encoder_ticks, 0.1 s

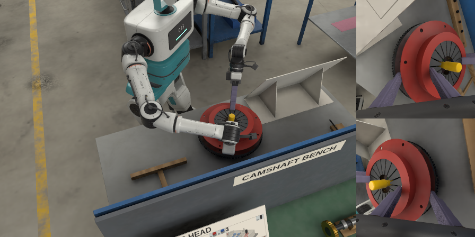R joints 75 45 -78 64 -70 88 -3, 522 -250 97, -18 47 -86, 28 -81 -51, 76. L joints 74 30 -87 108 -110 59 100, 445 -35 97, 17 -47 -86, 31 -81 50, 76. Torso joints 362. Base. Camera 790 -1035 1203, -37 55 -75, 86 51 -5
2897,2558,1155,2771,1256,3044,2013,76,2891,2386,1054,3280,799,2723,3190,76,362,0,0,2048

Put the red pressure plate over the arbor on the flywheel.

2899,2558,1162,2784,1270,3047,2016,65,2897,2380,1059,3283,795,2721,3196,65,363,0,0,2048
